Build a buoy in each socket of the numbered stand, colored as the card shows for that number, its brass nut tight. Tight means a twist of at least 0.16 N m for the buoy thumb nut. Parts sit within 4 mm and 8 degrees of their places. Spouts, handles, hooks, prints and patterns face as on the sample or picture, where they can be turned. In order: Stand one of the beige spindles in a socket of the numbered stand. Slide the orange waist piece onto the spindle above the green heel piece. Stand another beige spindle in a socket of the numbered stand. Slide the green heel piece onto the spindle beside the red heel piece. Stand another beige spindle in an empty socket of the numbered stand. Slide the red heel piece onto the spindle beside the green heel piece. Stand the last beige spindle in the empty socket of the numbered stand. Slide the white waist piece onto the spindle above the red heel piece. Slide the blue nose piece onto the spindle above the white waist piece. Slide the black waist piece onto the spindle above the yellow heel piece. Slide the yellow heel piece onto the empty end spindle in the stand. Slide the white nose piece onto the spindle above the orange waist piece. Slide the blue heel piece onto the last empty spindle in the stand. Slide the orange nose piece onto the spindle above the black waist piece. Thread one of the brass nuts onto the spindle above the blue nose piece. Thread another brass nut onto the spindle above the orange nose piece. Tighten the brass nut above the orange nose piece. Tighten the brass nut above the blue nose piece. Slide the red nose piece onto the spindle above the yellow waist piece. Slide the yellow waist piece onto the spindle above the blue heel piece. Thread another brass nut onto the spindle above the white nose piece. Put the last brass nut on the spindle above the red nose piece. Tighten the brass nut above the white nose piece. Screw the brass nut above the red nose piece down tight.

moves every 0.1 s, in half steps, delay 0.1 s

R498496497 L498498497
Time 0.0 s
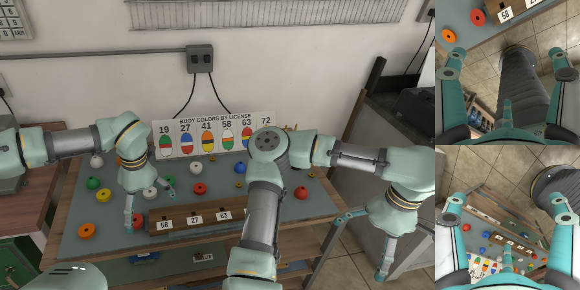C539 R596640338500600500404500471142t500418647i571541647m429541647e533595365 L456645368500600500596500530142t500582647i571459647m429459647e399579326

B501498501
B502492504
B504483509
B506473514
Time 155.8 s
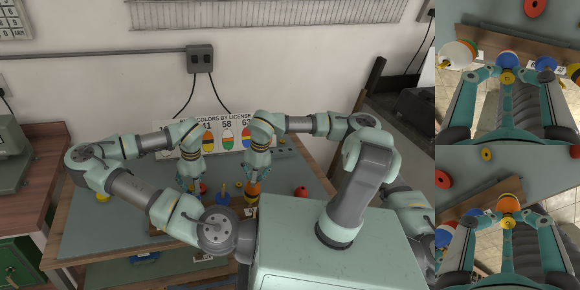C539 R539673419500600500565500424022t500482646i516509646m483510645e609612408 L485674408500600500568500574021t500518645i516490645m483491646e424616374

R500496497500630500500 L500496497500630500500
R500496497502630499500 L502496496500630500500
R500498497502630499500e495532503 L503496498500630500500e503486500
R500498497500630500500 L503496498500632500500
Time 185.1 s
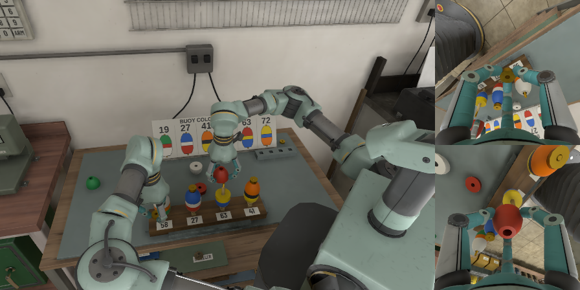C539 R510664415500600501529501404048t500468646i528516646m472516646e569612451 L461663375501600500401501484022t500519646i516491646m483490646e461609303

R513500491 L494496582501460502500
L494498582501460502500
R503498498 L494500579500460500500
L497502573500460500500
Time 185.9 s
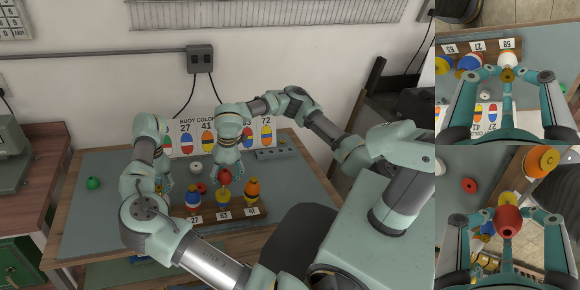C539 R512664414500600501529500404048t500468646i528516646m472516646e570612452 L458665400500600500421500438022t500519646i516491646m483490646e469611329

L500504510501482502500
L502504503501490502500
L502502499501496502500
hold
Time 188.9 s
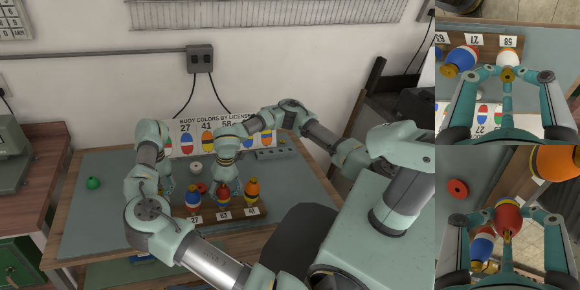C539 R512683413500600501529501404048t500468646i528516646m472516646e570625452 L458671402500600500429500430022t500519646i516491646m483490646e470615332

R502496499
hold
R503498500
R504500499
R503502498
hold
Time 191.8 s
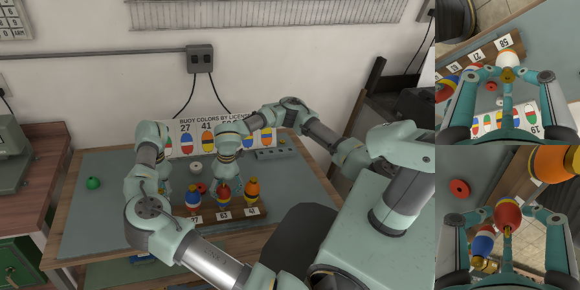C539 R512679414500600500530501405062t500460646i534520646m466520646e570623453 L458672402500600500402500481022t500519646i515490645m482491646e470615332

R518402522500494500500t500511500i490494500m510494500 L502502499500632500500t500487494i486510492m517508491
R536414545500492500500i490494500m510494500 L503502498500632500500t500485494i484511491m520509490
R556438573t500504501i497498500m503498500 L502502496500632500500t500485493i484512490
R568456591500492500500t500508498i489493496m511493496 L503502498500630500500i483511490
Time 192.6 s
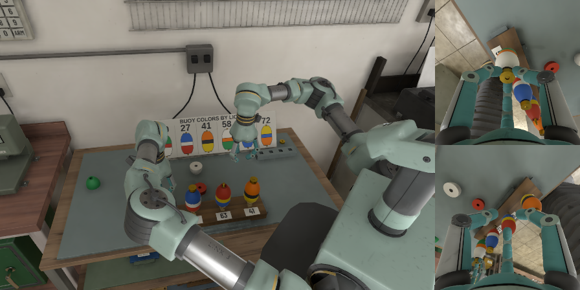C539 R529659437499600500538500408032t500475645i520511644m480511644e592608460 L458672403500600500483500599021t500518646i516490645m483490646e472610333

R576484603502494499500t500509498i489494496m511494496 L502502496500632500500
R576484603500494500500t500490505i513508507m487508507 L502502496500632500500
R576484603500494500500m489506505 L500502497500632500500t499488494i486510492m516508492
R576484603502494499500t500491503 L500502497500630500500
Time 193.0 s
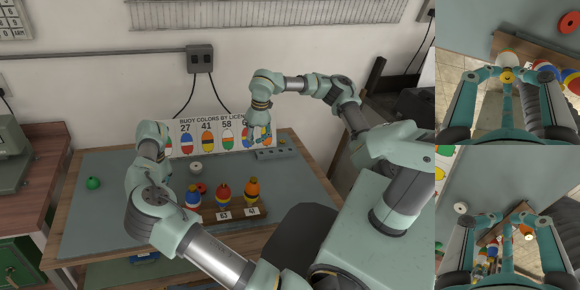C539 R544656458499600500542500409027t500477646i518510645m482511645e614607463 L458672403500600500567500575021t500518646i516490645m483490646e472608333

R576484603502494499500m495503501 L500502497500630500500t499488495
R576484603502492499500 L501502494500630500500
R575484604 L501502494500632500500
R576484603502494499500 L499502496500630500500
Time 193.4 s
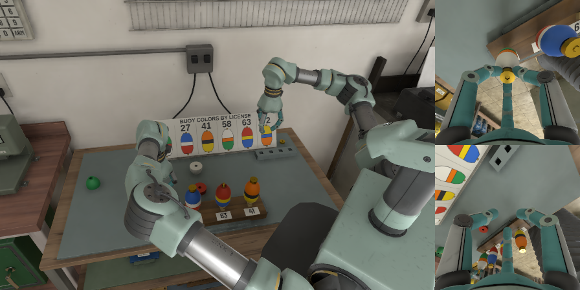C539 R556654475499600500545500411037t500473647i523513647m477513647e624606463 L458672403499600500599501515022t500518646i516490645m483490646e473607333

R576484603502494499500 L500502497499618498500
R576484603502492499500 L500502497499600498500
R576484603502492499500 L502502496500564500500
R575484604502492499500 L502502496500532500500t499488495i487509493m515507493
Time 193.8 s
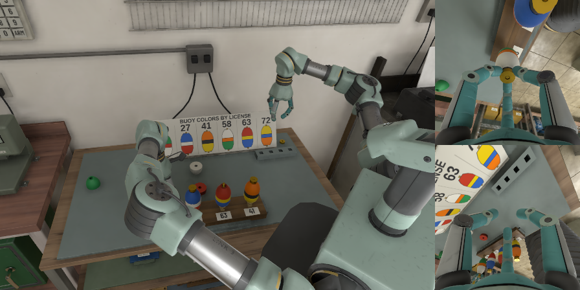C539 R570652494500600500549500413037t500473647i523513647m477514647e631606462 L458672403500600500586500449022t500518646i516490645m483490646e473606334

R575490601
R574500599502494499500
R567530590503494500500 L500502497t499489495i487508493m514507493
R557562578503492500500 Lt499489495m514507494
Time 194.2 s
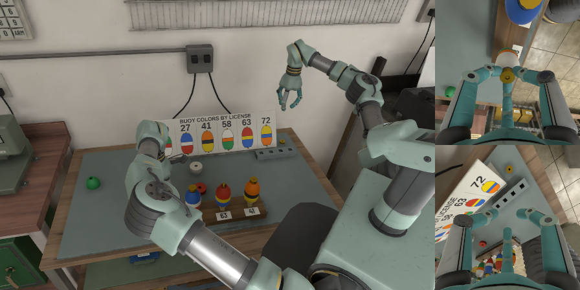C539 R583651513500600500552500415037t500473647i523513647m477514647e631605462 L458672402500600500582500442022t500518646i516490645m483490646e473605333

R544596557502492499500 Lt499489495
R531612542502492499500 Lt499489495
R521622527502494499500
R515624519501494502500
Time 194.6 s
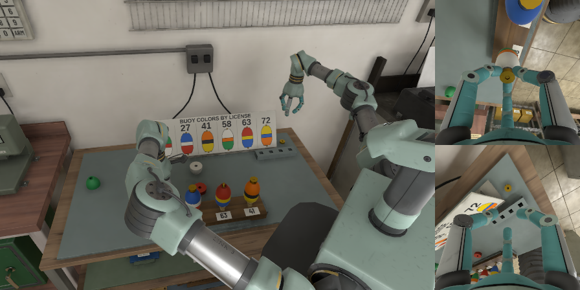C539 R591668524500600500556500417037t500473647i523513647m477514647e629612464 L458672403500600500582500442022t500518646i516490645m483490646e473606333

R510624510501494502500
R506618505501494502500 Lt499490496i488508494m513507494
R504600499
R502576499500496500500
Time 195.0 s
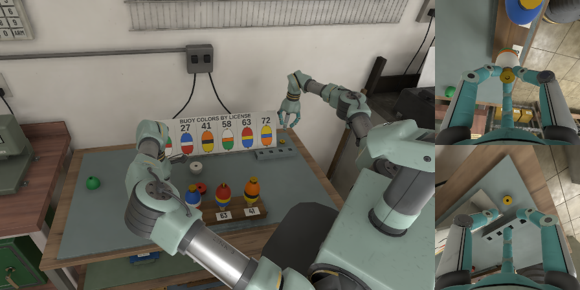C539 R593693526500600500559500419037t500473647i523513647m477514647e628625465 L458672403500600500582500442022t500518646i516490646m483490646e473605333

R500546497 Lt499490495i488507494
R499526496 Lt499490495i489507494m512507494
R499510496503498500500
Lt499490496i488508494m513507494
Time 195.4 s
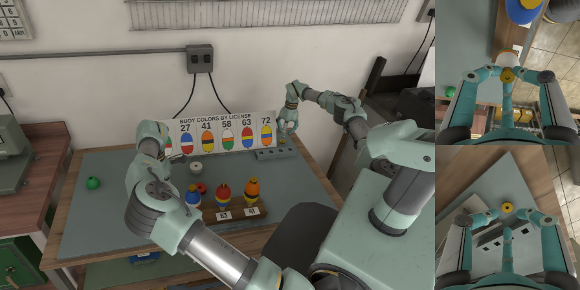C539 R593700526500600500560500420037t500473647i523513647m477514647e627628465 L458672403500600500582500442022t500518646i516490646m483490646e473605333

Lt499488495i486509493m515508493
Li485510492m516509492
Lt499488494i485509492
Lt499488494m515509492
Lt499488495
R499496496
R498494494
hold
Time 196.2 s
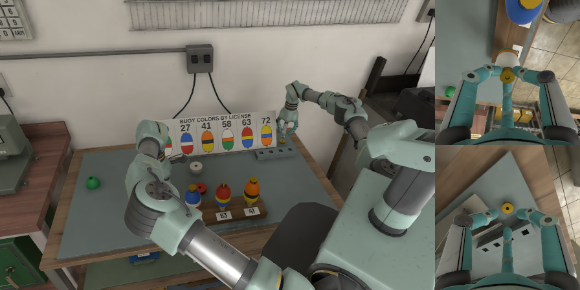C539 R593700526500600501561501421037t500473647i523513647m477514647e628629465 L458672403500600500582500442022t500518646i516490645m484490646e473605333

hold
Lt499489495i486508493m514508493
Lt499489495
Lt499489495i487508493
R500506497 Lt500494498i493504497m507504497
R500526497 Lt500499500i499500500m501500500
R500546497 L500502497500482500500t500502500i501499500m499499500e501514504
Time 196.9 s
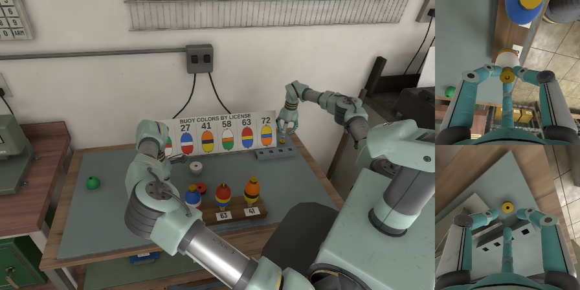C539 R593700526500600501561501421037t500473647i523513647m477514647e628629465 L458672403500600500582500442022t500518646i517490646m483490646e473605333

R499560496 L500502497500452500500t500503500i502499500m498499500
R499556496 L499502496500418500500t500504500i503498500m497499500
R502542496 L499498496500392500500t500508500i507496500m493496500
R502522496t500505500i495497500m504498500 L502496496501378502500t500509500i508496500m492496500
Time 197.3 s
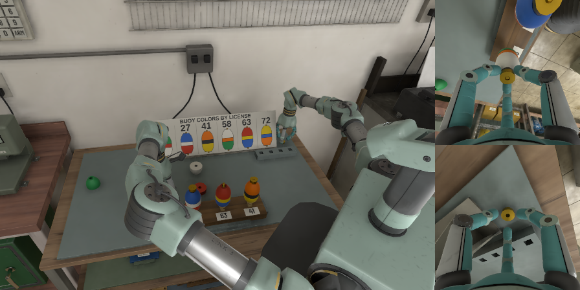C539 R592710526500600501561501421037t500473647i523513647m477514647e625634465 L458673403500600499593500463028t500522646i519489646m481488646e473607333

L502496496501372502500t500507500
Rt500505500i495497500m504497500 L502498496501370502500t500504500
R499496496t500504500i497498500m504497500 L499498496500370500500
R499496496500498500500t500504498i495497497m505497498 L500498497500370500500i501499501
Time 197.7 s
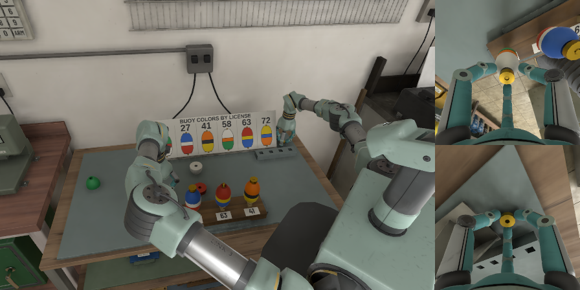C539 R593713526500600501561501421028t500478647i519511647m480512647e625636465 L458673403500600499593501538045t500531646i526485646m474485646e472608333

Rt500511496i486492493m513493494 L500498497500370500500m499500500
Rt500512494i484491491m514492492 L502498496501370502500
L501498494501370502500
R501484494i487491493 L501498494500370500500
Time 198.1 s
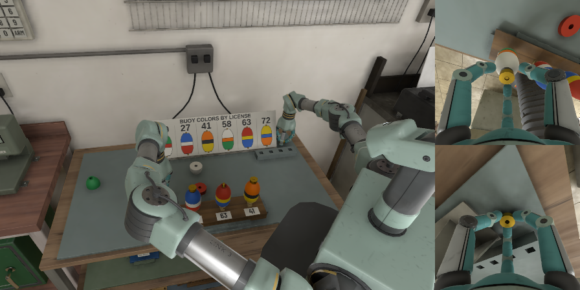C539 R593714526500600501561501421022t500481646i516510646m483509646e624636465 L458673403500600499537501593047t500531646i527484647m473484646e472609333

R501462494 L502498496502370499500e498520504
R502432496i486490492m514492492 L502498496502370499500
R502400496t500511495i485490492 L500498497501370502500
R502378496500498500500 L499498496500370500500
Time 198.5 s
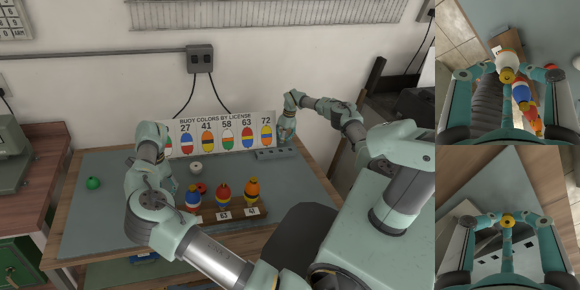C539 R593709526500600501562501421022t500481646i516510646m483509645e626633465 L458673403501600500460500591047t500531646i527484647m473484646e471611332

R499366496500494500500t500513494i483490491m516492492 L502496496500370500500
R498364494500488500500t500515493i481489489m518490490 L501496494500370500500
R499364491500482500500t500517492i479487487m520489488 L502498496500372500500
R495366486499478498500t500518491i478487486m521488487 L499500496500372500500
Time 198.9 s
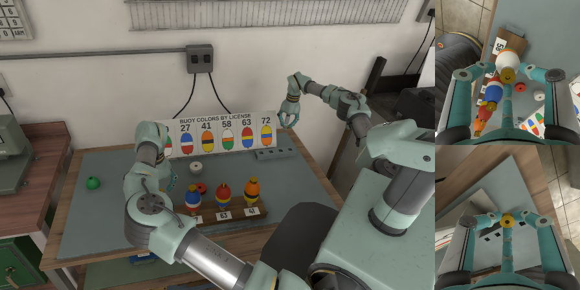C539 R592687526499600501564501423021t500481646i516509646m484509645e629622465 L458673402500600500406500535047t500531646i527484647m473484646e470613332

R491366480499476498500t500517491 L500498497500370500500
R481370469499476498500t500517492i479487487m520489488 L500498497500370500500e502522506
R471378455500476500500t500516492 L500496497500370500500
R457398435500476500500 L502498496500370500500
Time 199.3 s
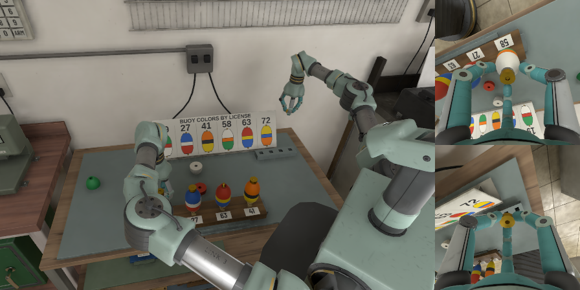C539 R591663524499600500574501433021t500481646i516510646m484509645e629611463 L458673402500600500410500457047t500531646i527484647m473484646e470615332

R443426415500476500500 L502498496500370500500
R433456400500476500500 L502498496500370500500
R427482395500476500500 L502498496500370500500
R425498392500476500500 L500498497500378500500t500492500i492505500m507504500
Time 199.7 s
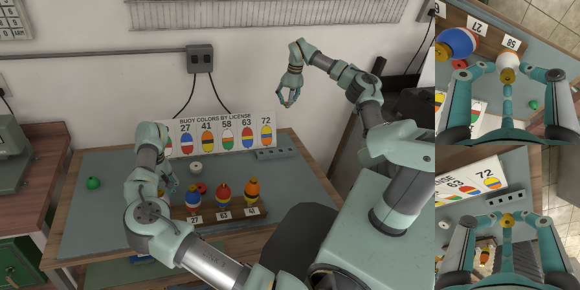C539 R582649511499600501583501445021t500481646i515510646m484509645e632604461 L458673402500600500468500405047t500531646i527484647m473484646e470618332

R423504390499476498500 L500498497500390500500t500488500i489506500m510505500
R422504388497476500500 L500498497500420500500t500489500m510505500
R422502388498476501500 L500498497500454500500t500492497i489507495m511506496
R423504390498476501500 Lt500498500i498502499m502501500
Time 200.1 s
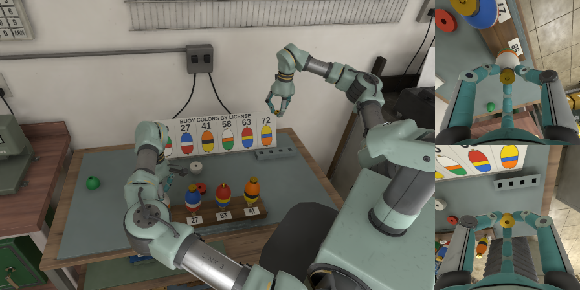C539 R568650492500600501591500458021t500481646i515510646m484509645e631604462 L458673402500600500535500406027t500521647i519489647m481489646e470621333

R425504389500476500500i480487488m520490489 Lt500494498i492504497m506504497
R423504390500476500500 L502496496501518502500t500487495i484508492m514508493
R423504390498476501500 L501496494500548500500t500480490i475513485m523514486
R423504390498478501500t500511495i486490492m513493493e428490499 L501496494500582500500t500483491i478513486m522513487
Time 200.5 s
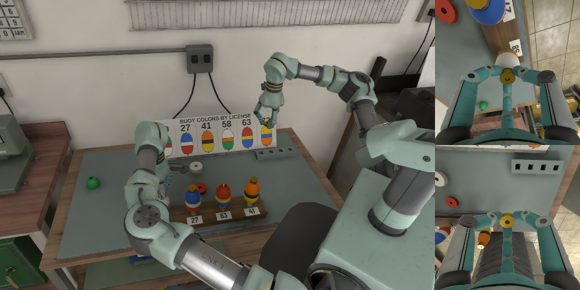C539 R554651473500600501596500472021t500481646i516509646m484509645e623603462 L458673402500600500540500408023t500519646i516490646m483490646e470621333

R423504390498478501500 L500496497500608500500t500486493i482512489m519511489
R425502389500476500500 L500496497502622499500t500488494i484511491m517509491
R425502392500476500500t500513494i484490491m515492492 L500496497502628499500t500489495i485510492m516508492
R425504392500476500500t500511495i486491492m513493493 L500496497500630500500i486509493m515507493
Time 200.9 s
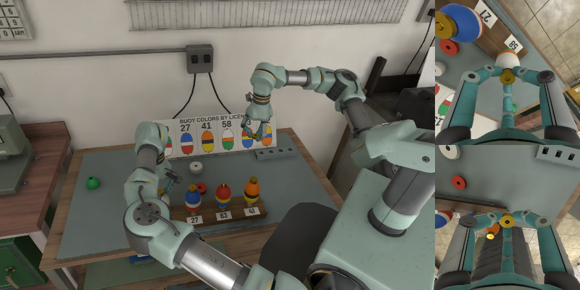C539 R540652453500600500599500486022t500481646i516509646m484509645e610601462 L458673402500600500483500402021t500518646i515490646m483491646e470619332

R423504390498476501500 L502496496500630500500t500489495i487509493m514507493
R425506389498476501500 L502496496500630500500t500490496
R423508390500476503500 L502496496500630500500i487508493m513507494
R427518395500476500500 L500496497500630500500t500491496i488508493
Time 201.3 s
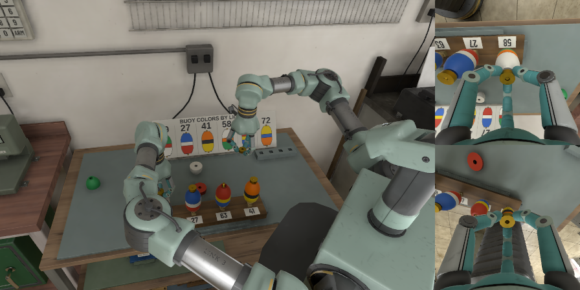C539 R525653432500600500600500503022t500481646i516509646m484509645e588600457 L458673402500600500412500452022t500519646i516491646m483490646e470615332

R431532402500476500500 L502496496500630500500i488507494m512506494
R447544420500478500500 L500498497502630499500t500491496i489507494e503498505
R464550445500482503500 L502498496502630499500
R482544471500486503500 L503498498500630500500t500492496m511506495
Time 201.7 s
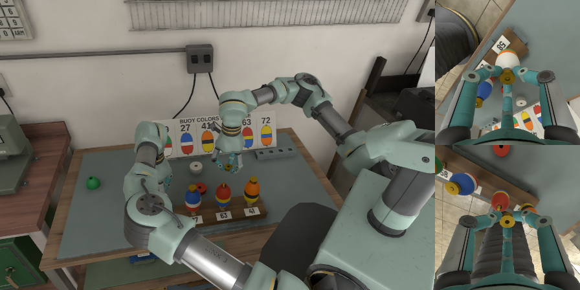C539 R514659417500600500599500516022t500481646i516509646m484509645e575602452 L458673402500600500402500520022t500519646i516490646m483490646e471613333

R495532489 L503496498500630500500i490507495
R500518497 L504496499500630500500m511505495
L502496499500630500500t500490496i488507494m512506494
L502496499500630500500t500489495i487508493m514507493
